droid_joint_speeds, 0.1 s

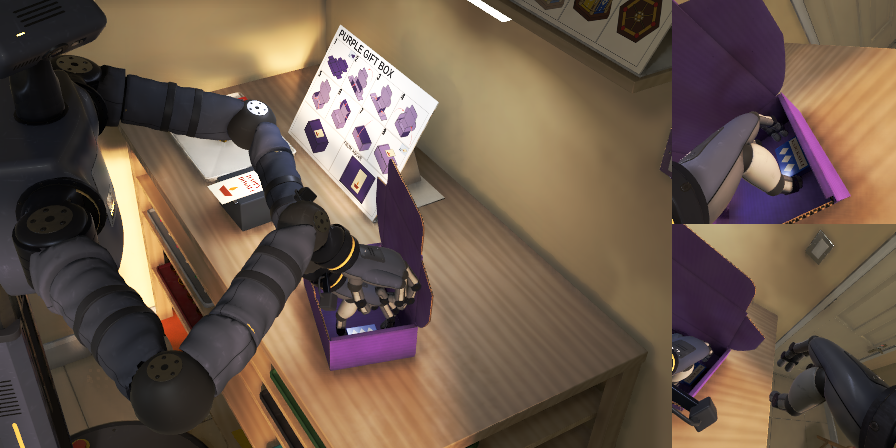R joints 92 68 -87 123 58 -69 59, 530 -263 253, 10 1 -99, 99 3 10, 39, tips 15 20 124, 24 73 125, 6 74 125, -10 40 66, -22 39 60. L joints 74 -1 -102 80 38 -76 95, 541 -110 38, 0 0 -100, -100 -2 0, 65, tips 15 -7 125, 24 -87 125, 7 -87 125, -10 -41 65, -22 -40 58. Torso joints 706. Base. Camera 264 -1206 1178, 16 77 -62, 98 -20 0

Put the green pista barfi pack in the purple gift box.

[0.00, 0.00, 0.00, 0.00, 0.00, 0.00, 0.00, 0.60, 0.000, 0.000, 0.000, 0.000, 0.000, 0.000, 0.000, 0.000, 0.000, 0.000, 0.000, 0.000, 0.000, 0.000, 0.000, 0.34, 0.18, 0.27, 0.41, 0.33, -0.36, -0.10, 0.26, 0.000, 0.000, 0.000, 0.000, 0.000, 0.000, 0.000, 0.000, 0.000, 0.000, 0.006, 0.010, 0.005, 0.005, 0.011, -0.002, 0.000, 0.000, 0.00]
